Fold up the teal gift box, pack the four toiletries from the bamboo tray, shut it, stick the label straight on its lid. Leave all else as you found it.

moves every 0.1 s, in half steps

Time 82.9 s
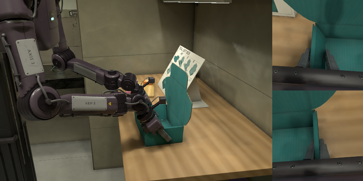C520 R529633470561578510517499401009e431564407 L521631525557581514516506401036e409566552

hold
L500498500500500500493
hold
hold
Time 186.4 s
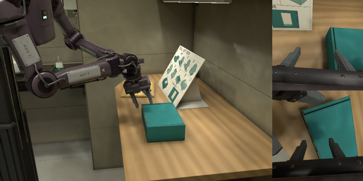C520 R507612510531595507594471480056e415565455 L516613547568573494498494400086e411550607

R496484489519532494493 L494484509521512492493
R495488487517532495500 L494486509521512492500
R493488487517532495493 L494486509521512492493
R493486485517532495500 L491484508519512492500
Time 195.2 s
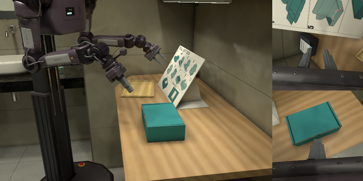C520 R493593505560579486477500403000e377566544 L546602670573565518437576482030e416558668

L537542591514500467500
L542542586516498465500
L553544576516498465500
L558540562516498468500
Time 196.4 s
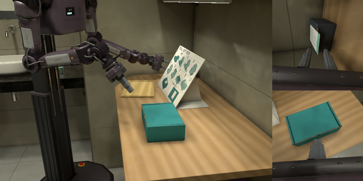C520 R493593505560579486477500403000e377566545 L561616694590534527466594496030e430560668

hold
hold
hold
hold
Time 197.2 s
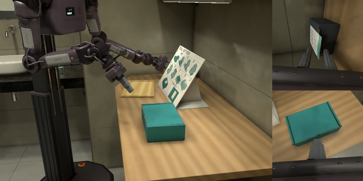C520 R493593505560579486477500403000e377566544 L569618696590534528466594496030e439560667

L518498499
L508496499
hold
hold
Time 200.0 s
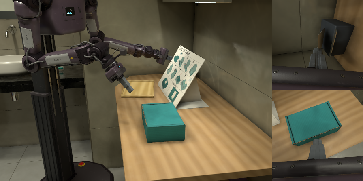C520 R493593505560579486477500403000e377566545 L569605695590534528466594496000e434559670

hold
hold
hold
L494496499
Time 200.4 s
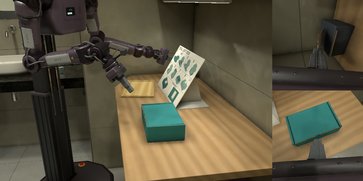C520 R493593505560579486477500403000e377566544 L570605695590534528466594496000e434559670

L492496500
hold
L498498500
hold
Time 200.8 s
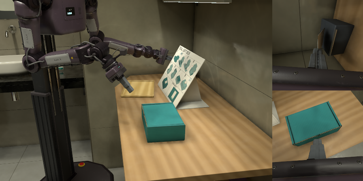C520 R493593505560579486477500403000e377566545 L569605696590534528466594496000e434558670

hold
L468474480502490489500
L438452461504480479500
L419452448503474475500
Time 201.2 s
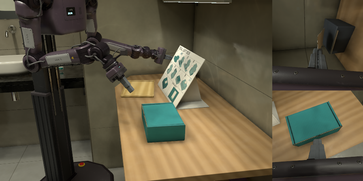C520 R493593505560579486477500403000e377566545 L563600692590527535473596495000e427561666

L416458444503472475500
L418468440501474475500
L422474439503476475500
L421476437503476473500
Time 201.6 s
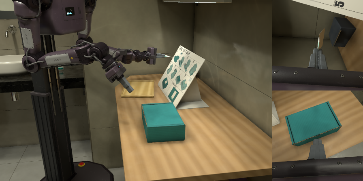C520 R493593505560579486477500403000e377566544 L546593679585511552492599493000e415564651

L422476433503476471500
L427476426504480469500
L434478417504488469500
L448484408505500471500
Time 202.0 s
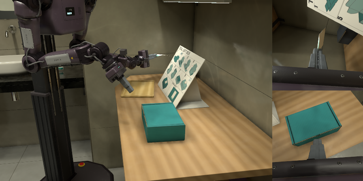C520 R493593505560579486477500403000e377566544 L530588663577492563514599496000e409565635

L463492401505512475500e494498477
L476500395507524484500e493498503
L484506393509532492500
L488510392508536499500
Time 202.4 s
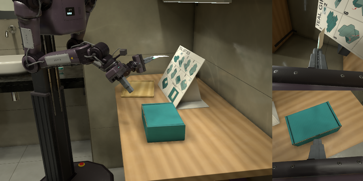C520 R493593505560579486477500403000e377566544 L525588640585479549525597497000e407564633

L490512390507536503500
L492512390505534507500
L492512392506532509500
L494512391506532511500
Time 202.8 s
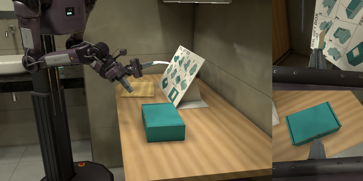C520 R493593505560579486477500403000e377566544 L523591616595482525520598496000e405563637

L494512391507530513500
L496512391507528515500
L496510391505526515500
L496508393505524515500
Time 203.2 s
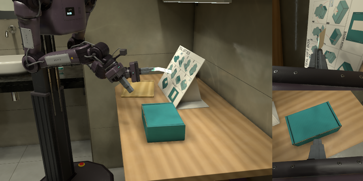C520 R493593505560579486477500403000e377566544 L523594592600492504508600497000e407564638

L496508393507522515500
L496508393507520515500
L493506396505520517500
L478506404506522519500
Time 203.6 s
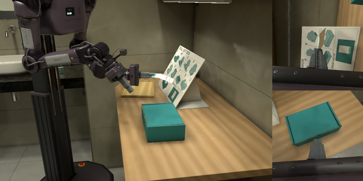C520 R493593504560579486477500403000e377566544 L522596568599504488496600501000e411565633

L465504419508522519500
L473502454504514511500
L490498488
hold
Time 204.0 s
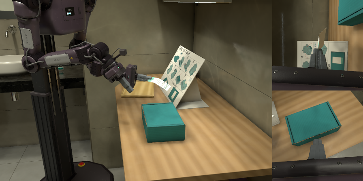C520 R493593504560579486477500403000e377566544 L517596557597513478488599505000e410565632

hold
hold
hold
L498500502
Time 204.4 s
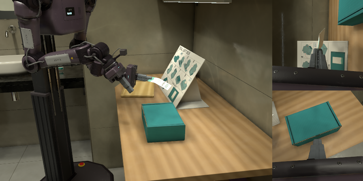C520 R493593504560579486477500403000e377566544 L518597557597513478488599505000e411565632

L501500504
hold
hold
hold
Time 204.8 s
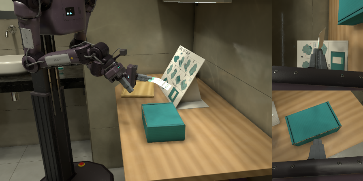C520 R493593505560579486477500403000e377566544 L518597557597513478488599505000e411565632

B500498501
B501493504
B501486509
B502478514
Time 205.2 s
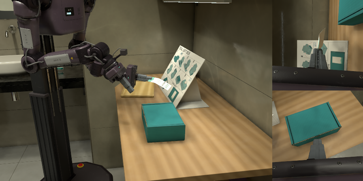C520 R494593503560579487479500402000e377566541 L518597556597513480487599505000e409565630

B503470518
B503463523
B504457527
B505452530
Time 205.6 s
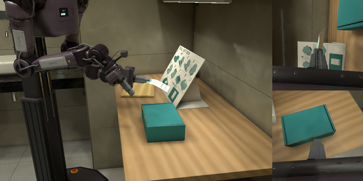C520 R494593494561579491486500401000e375566526 L515597549598513487487599504000e402565616

L498500500 B506448533
B506444536
B506441537
B507439538
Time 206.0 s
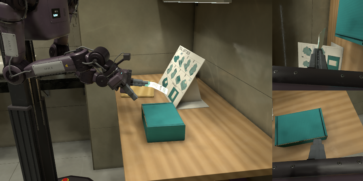C520 R498593482562579498497500400000e376566500 L512597538599513498487599502000e393565593

B507438539
B507438539
B506440537
B506443536
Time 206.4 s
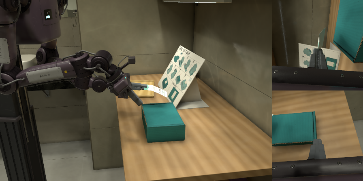C520 R502593468561579506509500400000e379566473 L510597526599513510487599501000e385565567

B506446534
B505450531
B504455528
B504462524
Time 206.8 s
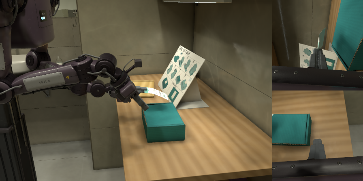C520 R507593458561579511518500402000e384566450 L509597516597513519487599500000e381565545

B504468520
B502475516
B501483511
B501491506
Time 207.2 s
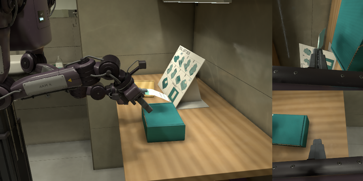C520 R510593454560579514523500403000e388566439 L509597512596513523486599499000e380565533

hold
hold
hold
hold
